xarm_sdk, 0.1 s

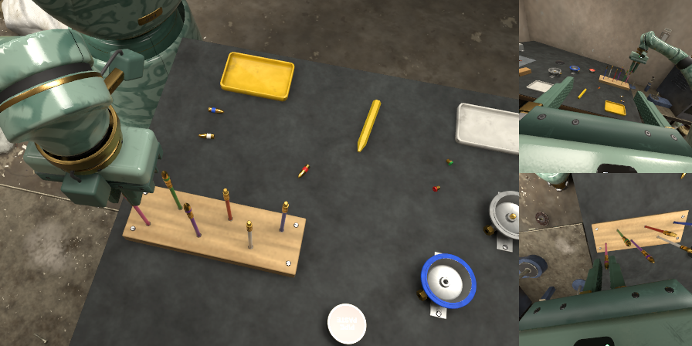R 618 -246 139, 1 0 -100, 70 71 1, 14. L 455 259 241, 67 -74 -10, -74 -67 6, 110. Camera 861 -238 627, -32 24 -92, 60 80 0
right.set_servo_cartesian([617.9, -245.7, 138.7, 179.6, 0.2, 135.4])
right.set_gripper_position(108)
left.set_servo_cartesian([454.9, 258.8, 240.7, 148.0, -83.2, -15.7])
left.set_gripper_position(850)

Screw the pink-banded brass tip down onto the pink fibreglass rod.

right.set_servo_cartesian([618.0, -245.2, 138.3, 179.6, 0.5, 166.1])
left.set_servo_cartesian([454.8, 258.9, 240.7, 147.9, -83.2, -15.6])
